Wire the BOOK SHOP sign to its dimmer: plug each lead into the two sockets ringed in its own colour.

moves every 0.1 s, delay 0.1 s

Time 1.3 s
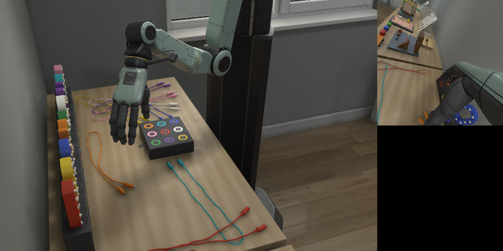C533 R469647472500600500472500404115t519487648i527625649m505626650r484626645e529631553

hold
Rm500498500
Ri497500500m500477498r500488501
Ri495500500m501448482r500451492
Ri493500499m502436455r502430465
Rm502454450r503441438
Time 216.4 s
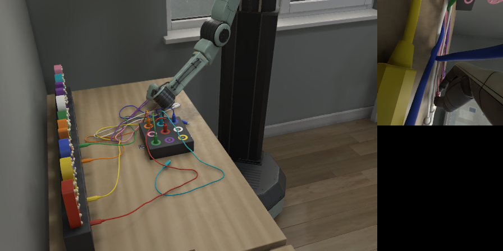C533 R481710629544551574416494554004t518540649i521575651m508553589r486548580e535628617

Rt501505500i501492499
Ri501491499
Rt501501500i501493499
Rt502506498i502489497m500500499r500500499
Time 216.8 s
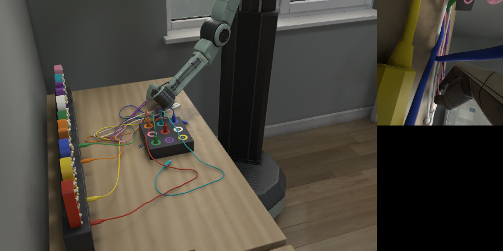C533 R481710629544551574416494554000t518543649i521573652m508553589r486548580e535628617

Rt503512496i503484494m500500496r500500496
Rt503515495i504480493
Rm500500496r500500496
Rt502514495i503480493m500500496r500500497
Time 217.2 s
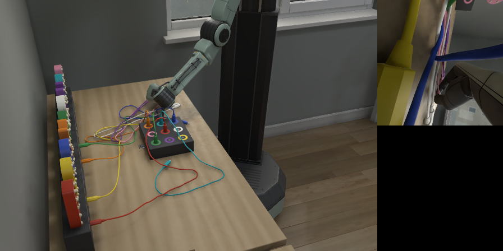C533 R481709629544551574416494554000t519545648i521572651m508553586r486549576e535628617

Ri503480493m500500496r500500497
R501501500m500500496r500501497
R501499501
R501495501m500500496r500501497
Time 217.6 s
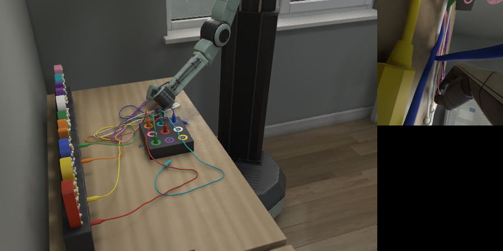C533 R481709629544551574416494554000t518545648i521571651m508553581r486549572e535628618

R501492500t502512497i503484495r500501497
R500491500t502507498i502489497m500500497r500501497
R500493500i502490497m500501498r500501498
R500496500r500501499
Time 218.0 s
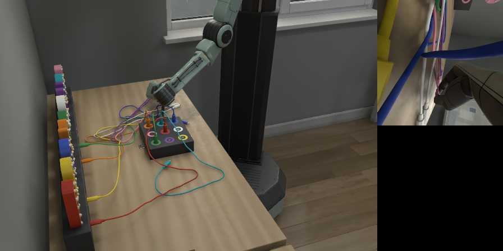C533 R482706629545551573416495554000t518543649i522570651m508553577r486551569e538630620

R500498500i501491497
hold
hold
R500493500
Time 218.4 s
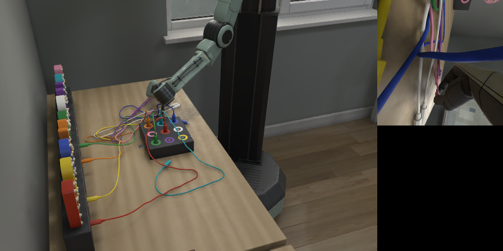C533 R482706629545551573416495554000t519542649i522570651m508554576r486551568e539630621

R500486500
R500480500501498499500
R501474500502494498500
R500468498503490497500t501510497
